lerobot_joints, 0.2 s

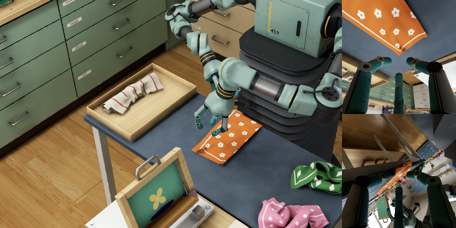R joints 12 58 -38 144 -132 51 138, 314 -85 26, 27 82 -50, -15 55 82, 40, tips 0 -28 146, 24 14 147, -24 14 147. L joints 83 22 -73 94 -135 106 115, 550 18 109, 18 -25 -95, 23 95 -21, 39, tips 0 28 147, 24 -14 147, -24 -14 147. Torso joints 301. Base. Camera 1555 852 1324, -53 -53 -66, -68 73 -5
{"right_j1.pos": 11.6, "right_j2.pos": 57.6, "right_j3.pos": -38.3, "right_j4.pos": 144.3, "right_j5.pos": -131.8, "right_j6.pos": 50.5, "right_j7.pos": 137.9, "right_grip.pos": 28, "right_thumb_x.pos": 0.0, "right_thumb_y.pos": -28.1, "right_thumb_z.pos": 146.4, "right_index_x.pos": 24.2, "right_index_y.pos": 13.8, "right_index_z.pos": 146.8, "right_middle_x.pos": -23.8, "right_middle_y.pos": 13.8, "right_middle_z.pos": 147.0, "left_j1.pos": 82.5, "left_j2.pos": 21.6, "left_j3.pos": -73.0, "left_j4.pos": 94.5, "left_j5.pos": -134.5, "left_j6.pos": 105.6, "left_j7.pos": 114.8, "left_grip.pos": 28, "left_thumb_x.pos": 0.0, "left_thumb_y.pos": 27.5, "left_thumb_z.pos": 147.1, "left_index_x.pos": 23.7, "left_index_y.pos": -13.7, "left_index_z.pos": 147.2, "left_middle_x.pos": -24.3, "left_middle_y.pos": -13.9, "left_middle_z.pos": 146.9, "t1.pos": 301.3, "forward.pos": 0.0, "left.pos": 0.0, "turn_left.pos": 0.0}

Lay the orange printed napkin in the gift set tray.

{"right_j1.pos": 10.3, "right_j2.pos": 57.4, "right_j3.pos": -38.0, "right_j4.pos": 144.5, "right_j5.pos": -133.3, "right_j6.pos": 49.6, "right_j7.pos": 138.3, "right_grip.pos": 29, "right_thumb_x.pos": 0.0, "right_thumb_y.pos": -29.0, "right_thumb_z.pos": 146.4, "right_index_x.pos": 25.4, "right_index_y.pos": 14.7, "right_index_z.pos": 146.8, "right_middle_x.pos": -24.7, "right_middle_y.pos": 14.2, "right_middle_z.pos": 146.9, "left_j1.pos": 75.7, "left_j2.pos": 31.3, "left_j3.pos": -65.7, "left_j4.pos": 106.2, "left_j5.pos": -130.9, "left_j6.pos": 101.5, "left_j7.pos": 117.3, "left_grip.pos": 29, "left_thumb_x.pos": 0.0, "left_thumb_y.pos": 28.5, "left_thumb_z.pos": 147.1, "left_index_x.pos": 24.6, "left_index_y.pos": -14.1, "left_index_z.pos": 147.1, "left_middle_x.pos": -25.5, "left_middle_y.pos": -14.8, "left_middle_z.pos": 146.8, "t1.pos": 301.3, "forward.pos": 0.2, "left.pos": 0.0, "turn_left.pos": 0.0}
